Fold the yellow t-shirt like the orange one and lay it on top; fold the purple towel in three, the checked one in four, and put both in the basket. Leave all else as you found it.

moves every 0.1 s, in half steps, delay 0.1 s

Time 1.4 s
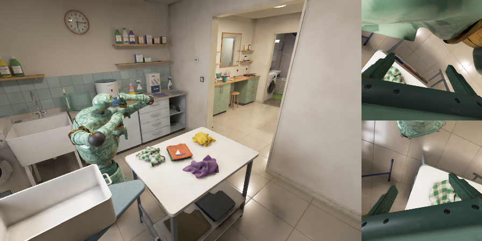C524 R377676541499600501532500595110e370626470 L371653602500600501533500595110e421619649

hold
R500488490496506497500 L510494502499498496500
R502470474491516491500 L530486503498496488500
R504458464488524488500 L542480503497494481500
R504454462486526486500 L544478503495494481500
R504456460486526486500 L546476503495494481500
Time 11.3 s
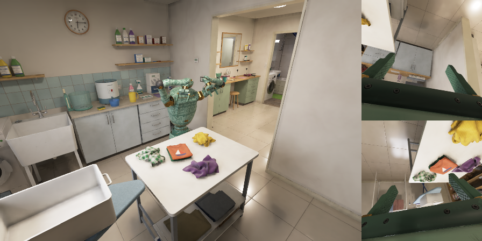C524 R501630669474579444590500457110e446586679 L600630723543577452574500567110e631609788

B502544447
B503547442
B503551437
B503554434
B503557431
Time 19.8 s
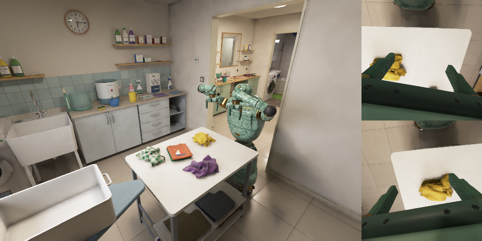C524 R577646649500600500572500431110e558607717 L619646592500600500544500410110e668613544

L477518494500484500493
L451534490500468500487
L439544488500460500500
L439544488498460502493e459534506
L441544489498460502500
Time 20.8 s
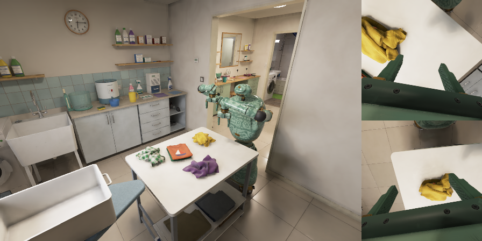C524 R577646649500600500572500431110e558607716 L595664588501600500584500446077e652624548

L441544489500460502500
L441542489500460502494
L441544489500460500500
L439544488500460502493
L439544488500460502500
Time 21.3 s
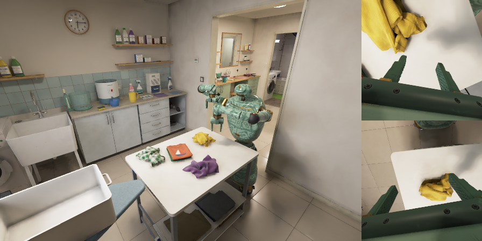C524 R577646649500600500572500431110e558607716 L578677584501600500599499484057e642632554

L441544489500462502494
L441544489500462502500
L441542489498460502493
L441542489498460500500
L445540491500462502500
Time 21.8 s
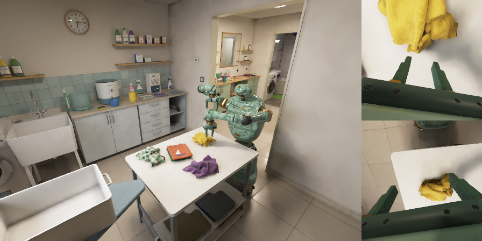C524 R577646649500600500572500431110e558607716 L563687581501600500599499515044e632639564

L464526494500476502500
L486508498
hold
hold
hold
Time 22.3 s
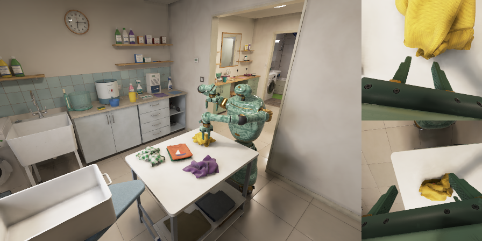C524 R577646649500600500572500431110e558607716 L555693580500600500595500533044e627643573

hold
hold
L502498498
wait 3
L501524492500500500495
L503552482500500500490e505536497
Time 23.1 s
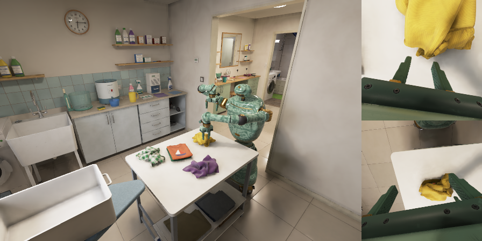C524 R577646649500600500572500431110e558608716 L555693580500600500595500532044e627643573

L504566474
L503562478
L501548494
L496532510
L495524519
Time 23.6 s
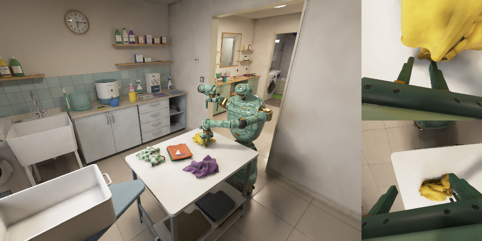C524 R577647649500600500572500431110e558607716 L556707575500600500595500533034e628651572

L495520519
L496512512
L499504504
hold
hold
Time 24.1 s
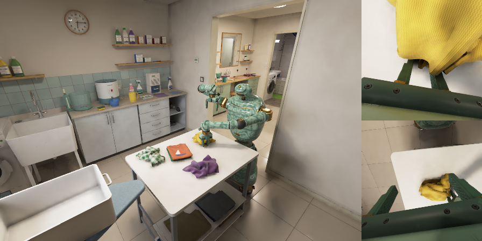C524 R577646649500600500572500431110e558607716 L555711578500600500595500533034e626654575

L500504500500500500492
hold
hold
hold
L500504500500500502491
hold
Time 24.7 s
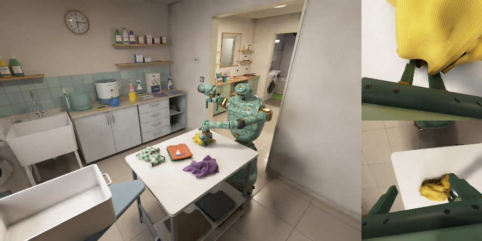C524 R577646649500600500572500431110e558607716 L555711578501600500595499533026e626654575

hold
hold
L500504500500500500491
hold
hold
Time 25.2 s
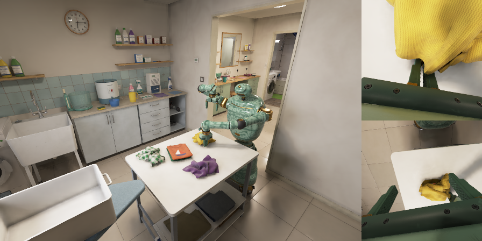C524 R577646649500600500572500431110e558607716 L555711578500600500595500533007e626654575

hold
L500504500500500500495
hold
hold
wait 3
L512484490499492506500
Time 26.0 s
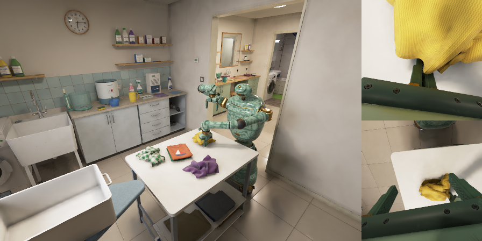C524 R577646649500600500572500431110e558607716 L555711579500600500595500533003e626654575

L525464480498486510500
L533450473500484512500
L534446477502482512500
L533442485504478515500
L534438491506474515500e549494445
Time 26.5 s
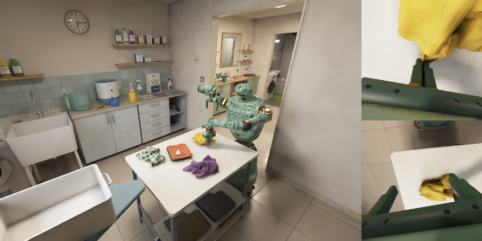C524 R577646649500600500572500431110e558607716 L560703574492600500590507543003e635651561

L535436495508472515500
L537436498508472515500
L535436497507472517500
L535436497509472518500
L537438496510472516500
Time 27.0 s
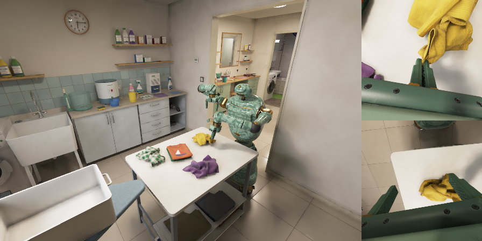C524 R577646649500600500572500431110e558607716 L569688573479598502577516562003e647649548

L537436496508472515500
L535436495507472517500
L535436495507472517500
L535436495508474515500e531496483
L537436496508474515500
